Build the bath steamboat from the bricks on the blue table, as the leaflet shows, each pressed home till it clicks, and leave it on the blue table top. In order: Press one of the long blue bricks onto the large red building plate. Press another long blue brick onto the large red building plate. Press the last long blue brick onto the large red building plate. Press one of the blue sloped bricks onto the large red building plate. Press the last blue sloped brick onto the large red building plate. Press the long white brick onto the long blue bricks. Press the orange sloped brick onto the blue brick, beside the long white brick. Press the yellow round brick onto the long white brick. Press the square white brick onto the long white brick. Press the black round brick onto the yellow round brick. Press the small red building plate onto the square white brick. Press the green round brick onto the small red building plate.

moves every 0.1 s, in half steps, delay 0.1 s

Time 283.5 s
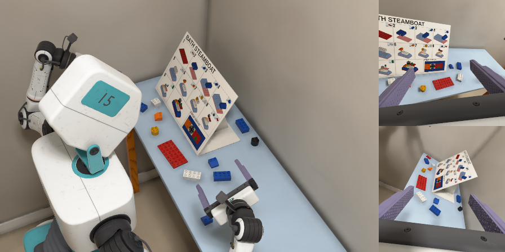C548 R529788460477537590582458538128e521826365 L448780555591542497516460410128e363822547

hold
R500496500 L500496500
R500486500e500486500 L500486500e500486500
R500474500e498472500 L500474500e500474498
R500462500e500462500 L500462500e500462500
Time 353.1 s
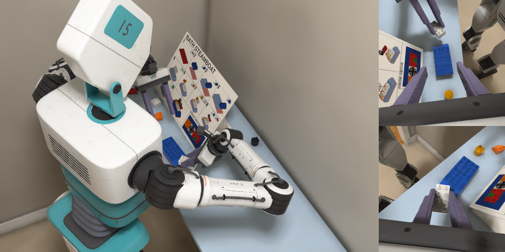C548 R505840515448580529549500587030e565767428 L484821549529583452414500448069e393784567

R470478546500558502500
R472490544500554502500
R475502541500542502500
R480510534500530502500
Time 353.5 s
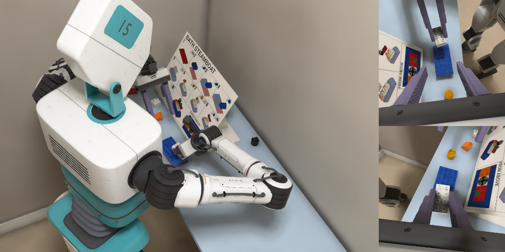C548 R498836525464580548580500560030e565766432 L484821549529583452414500448069e393784567

R490510520500516500500
hold
hold
hold
hold
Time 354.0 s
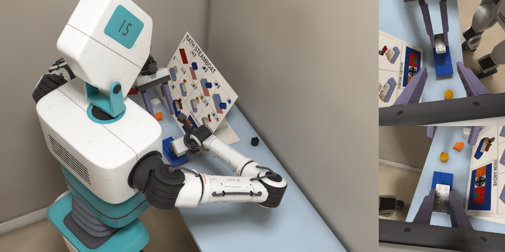C548 R496837529469580551585500552030e563771436 L484821549529583452414500448069e393784567

R491512516
R482522532
R478526535
R483528530
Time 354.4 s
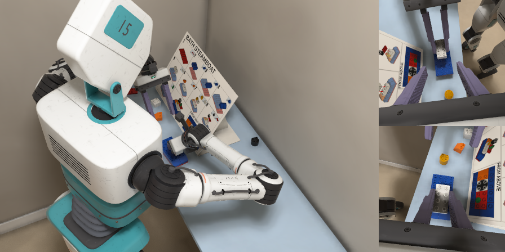C548 R494841534468580551585500552030e561773439 L484821549529583452414500448069e393784567

R491526516
R497522505
R500514500
R500512500
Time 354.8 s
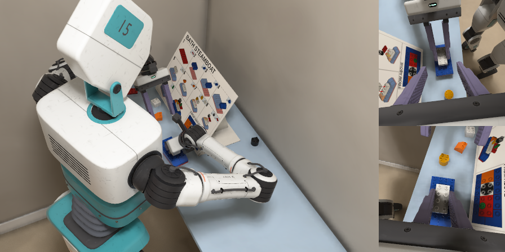C548 R492846537469580551585500552030e558776444 L484821549529583452414500448069e393784567

R502514498
R501518494498500498500
R502528491493500497500
R504536489
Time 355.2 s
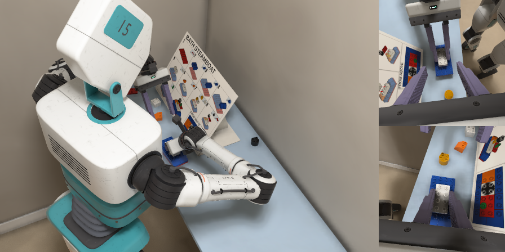C548 R492847537469580552585499552030e557777443 L484820549529583452414500448069e393784567

R504534489
hold
hold
R501518494496500499510e499498506
R500506498500500500506
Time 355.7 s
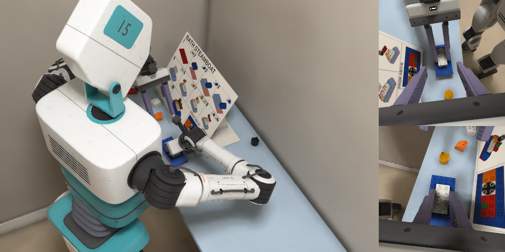C548 R492848537468580552585500553031e557778443 L484821549529583452414500448069e393784567

R500504500
hold
R498498500
hold
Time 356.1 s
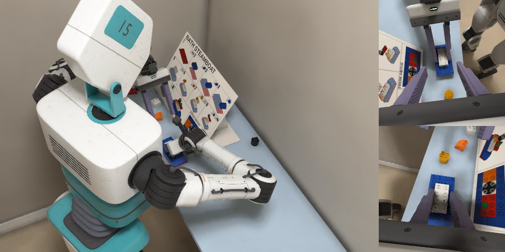C548 R492848537468579552585500552037e557777443 L484821549529583452414500448069e393785567

hold
hold
R500472500 L494508513500488500485
R502442498 L487518527500472500500
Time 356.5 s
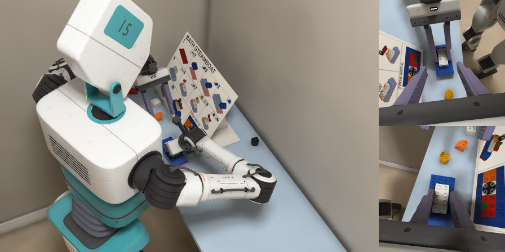C548 R492847537468580552585500553037e557777443 L484821550530583453415500447069e393784567

R511420482 L479524537500460498500
R520408466 L476526543498454498500
R528408456e533438459 L475528548498450498500
R530416454 L475528550500448498500
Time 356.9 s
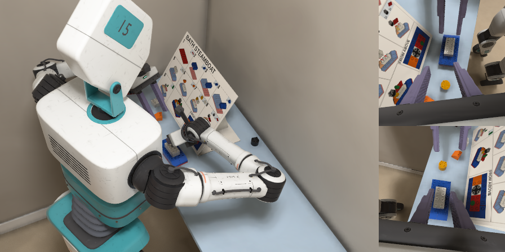C548 R495829532469579552585499552037e562769439 L480826558544582463436500423054e380783564

R523434463 L475528550500448498500
R516454475 L475528550500450498500
R510476486 L473528550500450498500
L473528550500448498500
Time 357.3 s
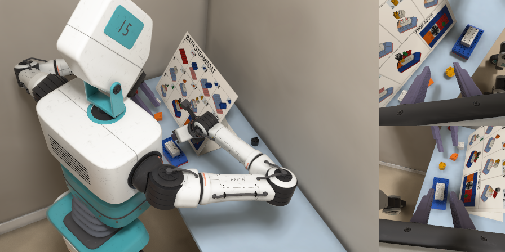C548 R499815524469579552585499552037e567759430 L474832570556581483471500404054e366778559

L477530549500450498500
L482530544500454498500
L492532534502466498500
L504532522502478500500
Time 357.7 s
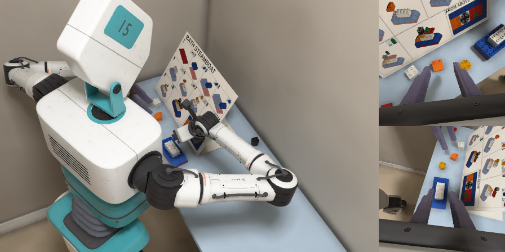C548 R500815524468579552585500552037e567759430 L469839580560580504507500400054e358774556

L506522511
hold
L498500500500500500500
hold
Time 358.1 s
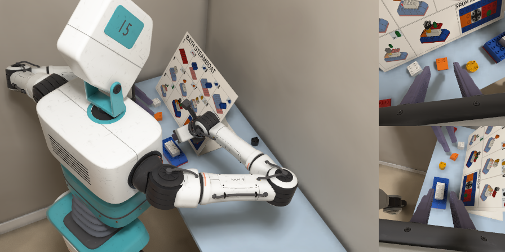C548 R500815524468580552585500552037e567759430 L470842582560580508513500401054e359778555

L502502500
L513518504
L522534506
L527538503
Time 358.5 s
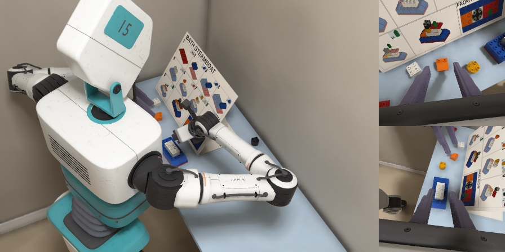C548 R500815524468580552585500552037e567759430 L472845582560580508513500401054e360780554

L529538503
L525530501
L515522501
L506510501
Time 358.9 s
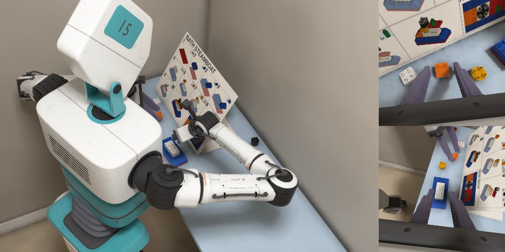C548 R500815524468580552585500552037e567759430 L478853583560580508513500401054e366788553

hold
L500500502
L500500502500498500460
L500500500500498500460
L500500500500500500460
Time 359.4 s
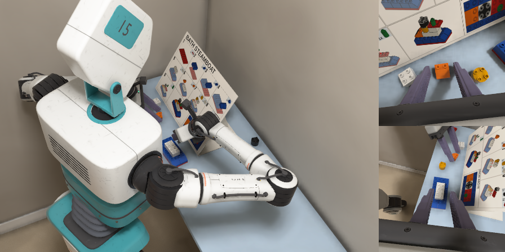C548 R500815524468580552585500553037e567759430 L478853583560580508514500401054e368789553

hold
L500500500500500500462
hold
hold
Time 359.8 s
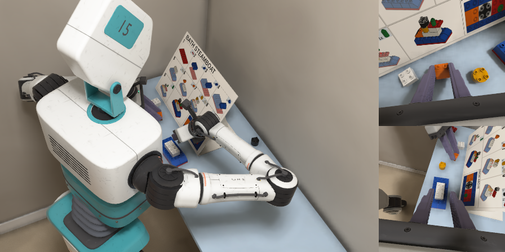C548 R500815524468580552585500552037e567759430 L478853583560580509514500401031e368789553

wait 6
L501482494500508500500
L501464484500518500500
L503464471500534500500
L507472460498546500500
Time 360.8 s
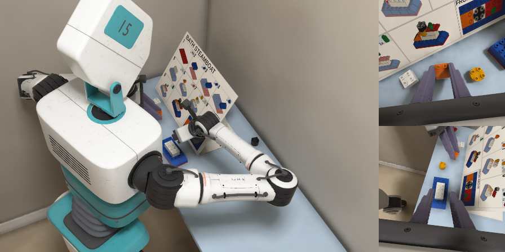C548 R500815524468580552585500552037e567759430 L478851582560580506510501400031e367787554

L505476454498552500500
L505476452500554500500
L505476452500554500500
L507476452498554500500
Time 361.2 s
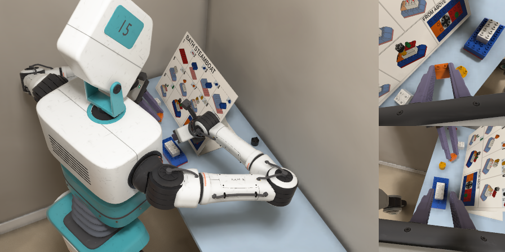C548 R500815524468580552585500552037e567759430 L479844572557580482470500405031e370784558

L505476454498552500500
L505478452500552500500
L507480452500552500500
L507484454500548500500
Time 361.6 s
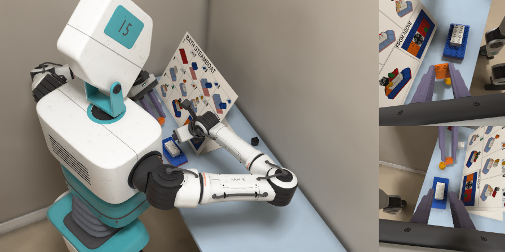C548 R500815524468580552585500552037e567759430 L481838561545580461434500425031e379785562

L509494460500536500500
L510502468500522500500
L508504480500510500500
hold
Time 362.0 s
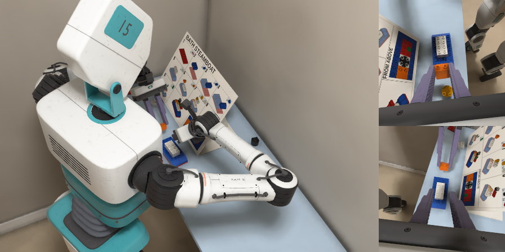C548 R500815524468580552585500552037e567759430 L482837552532580449416500446031e389787564

hold
hold
L509512484500500500500
L516522468
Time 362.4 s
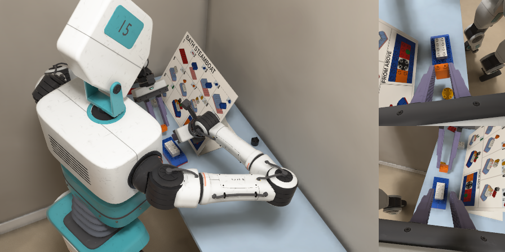C548 R500815524468580552585500553037e567759430 L483837551532580449415500447031e389788564

L518526468500502500500
L516526475
L509526484e508518486
L505522493
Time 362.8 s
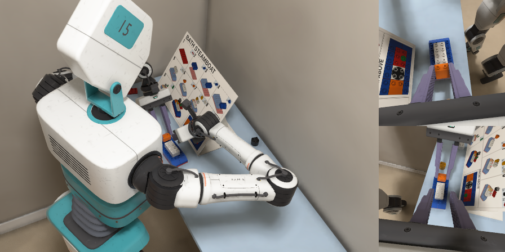C548 R500815524468580552585500552037e567759430 L487843544531580449415500448031e392791562

L502516498
L500512500
L498512498
L498514498500500502500
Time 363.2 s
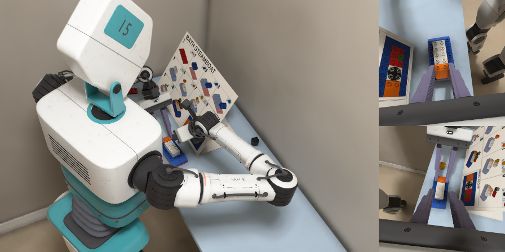C548 R500815524468580552585500552037e567759430 L487846544531580449415500448031e393793560

L496518499
L496522499501500504500
hold
L494520499
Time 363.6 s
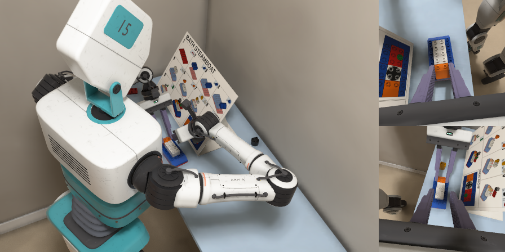C548 R500815524468579552585499552037e567759430 L487847544531580449415500448031e393793560

hold
hold
L498512498500500502510
L498506500500500500506
R500500502 L500504500
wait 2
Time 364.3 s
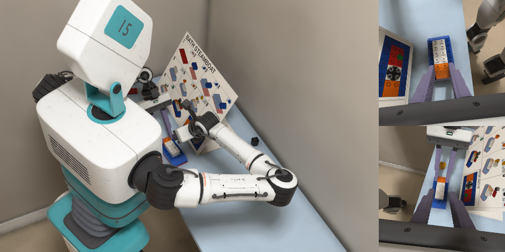C548 R500816524468580552585500552037e567759430 L487847544532580449415500448041e393793560

hold
hold
hold
L500470500
L495442507500502500517
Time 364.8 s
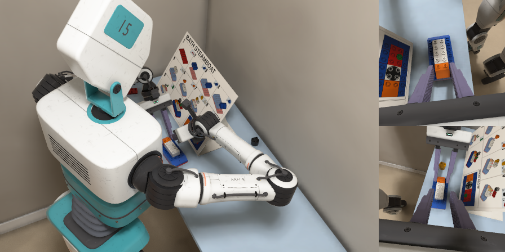C548 R500815524468580552585500552037e567759430 L487847544532580449415500448037e393793560

L475454541500508500500
L453480576500514500500
L445498594500518500500
L446510590498518500500
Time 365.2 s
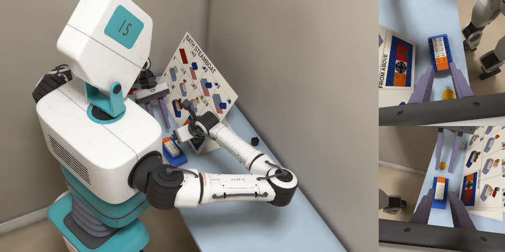C548 R500815524468579552585500552037e567759430 L482839553529580447412500453046e391788564

L459520565498514500500
L475524537500508500500
L489516514502504502500
hold
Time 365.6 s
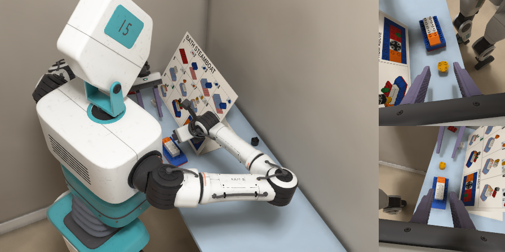C548 R500815524468580552585500552037e567759430 L473842568523579444407500462054e393785566

hold
hold
L504518489
L510536478
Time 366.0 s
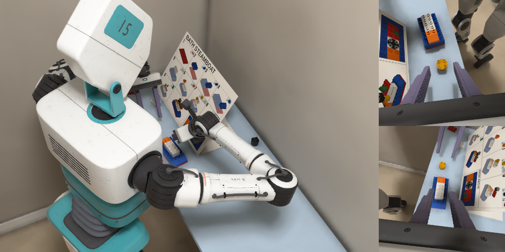C548 R500815524468580552585500552037e567759430 L472843568522580444407500463054e393785566

L513540471
L511538473
L508532478
L505522485
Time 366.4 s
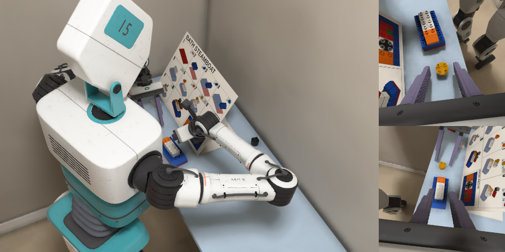C548 R500815524468580552585500552037e567759430 L475851562522580444407500463054e394789564

L503510493
L502502498
hold
L500500500500500500460
L500500500500500500460
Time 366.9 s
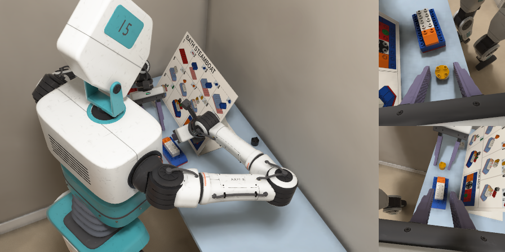C548 R500815524468580552585500552037e567759430 L475854560522580444407500463054e394790563

L500500500500500500460
hold
L500500502500500500465
hold
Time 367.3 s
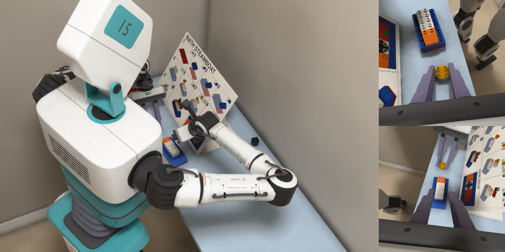C548 R500815524468580552585500552037e567759430 L475854560522580444407500463031e394790563

L500500500
hold
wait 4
L503478495500498500500
L510454486500496500500
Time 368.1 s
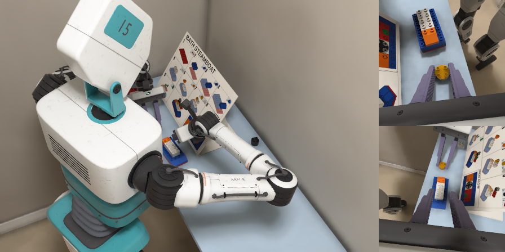C548 R500815524468580552585500552037e567759430 L475853560522580444407500462031e394790563

L523438469500490500500
L534432453500484500500
L537434448500482500500e494502499
L537440450498484498500
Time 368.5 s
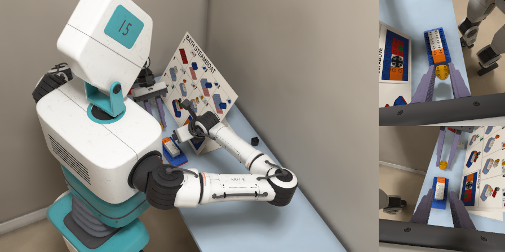C548 R500815524468579552585500553037e567759430 L481839553527581448411500454031e391788564

L531462457498490498500
L522486467498494500500
L513498481
hold
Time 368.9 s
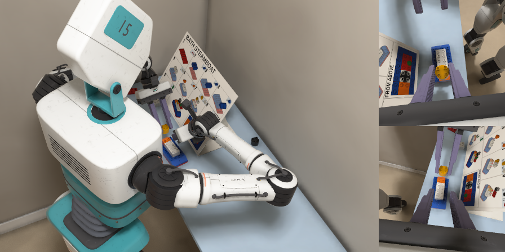C548 R500815524468580552585500552037e567759430 L487833544531580449415500448031e393789564

hold
hold
L509512484
L518522468
L521526463
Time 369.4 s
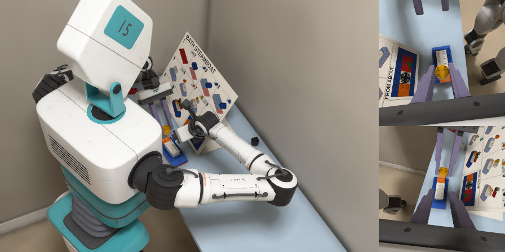C548 R500815524468580552585500552037e567759430 L488834543531580449415500448031e394790563

L519528470502498500500
L511526484
L501520496
L498516500
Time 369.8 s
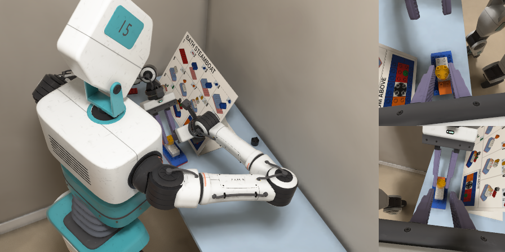C548 R500815524468580552585500552037e567759430 L492839536532580450415500447031e396793561

L500512500
L500512500
L498514500
L496520499500500502500
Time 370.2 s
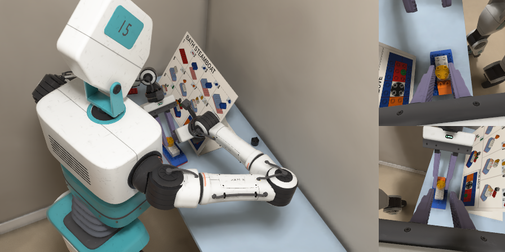C548 R500815524468579552585500552037e567759430 L492842536532580449415500447031e396794561

L496522499501500504500
L496520499
hold
hold
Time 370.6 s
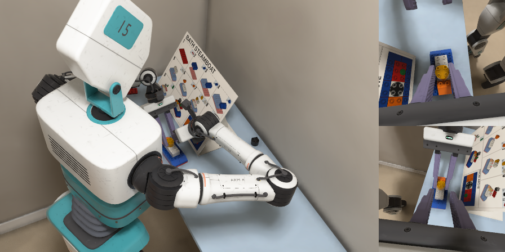C548 R500815524468579552585499552037e567759430 L492843536532580449415500447031e396794560

L498512500500500502510
L498506500500500500506
L500504500
hold
hold
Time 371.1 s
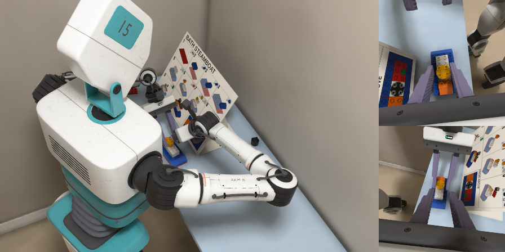C548 R500816524468580552585500552037e567759430 L492843536532580449415500447037e396794560

hold
hold
hold
L498468502
L498440509500494500517
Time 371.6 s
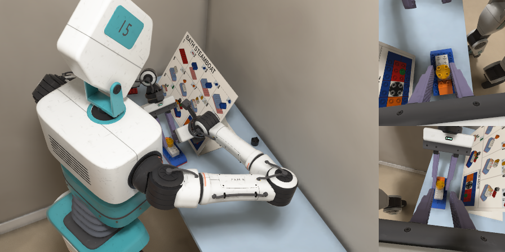C548 R500815524468580552585500552037e567759430 L491842536532580449415500447037e396794560

L486452533500474500500
L473480560498454500500
L467496573498444498500
L467504573500442498500
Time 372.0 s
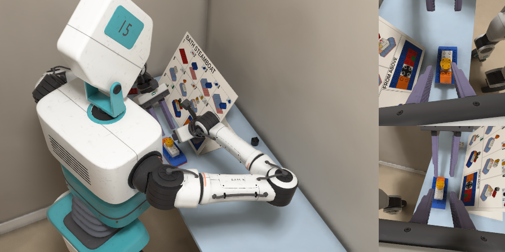C548 R500815524468579552585500553037e567759430 L488834546543580458431500428052e387790562

L467510573500444498500
L468510575500444498500e431474479
L468510575500442498500
L467510573500442498500
